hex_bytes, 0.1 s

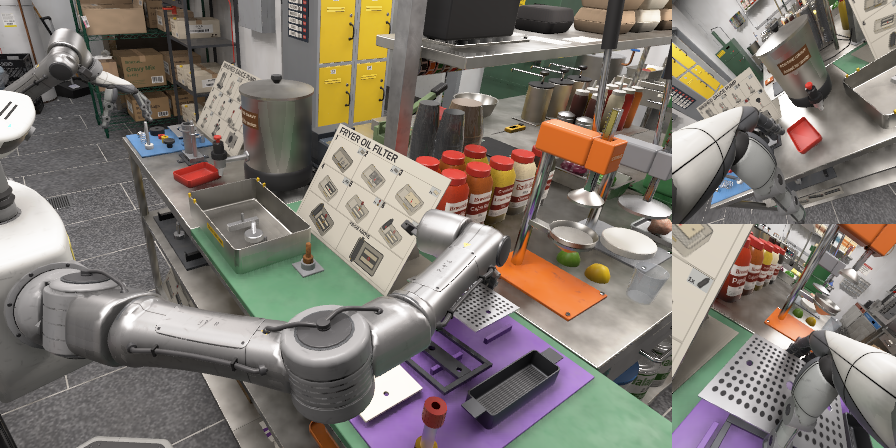R 275 593 741, -2 99 11, 84 -4 55, 104, tips 8 -16 129, 25 121 130, 6 119 132, -11 120 127. L -581 443 1286, 0 100 0, -72 0 -69, 104, tips 9 10 133, 25 -112 135, 7 -113 135, -11 -113 131. Base. Camera 676, 2 51 86, 100 -4 0

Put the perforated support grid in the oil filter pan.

87670A76B800800800000800800800800800800800800800800800800800800800800800800000800800800800800800800800800800800800800800800
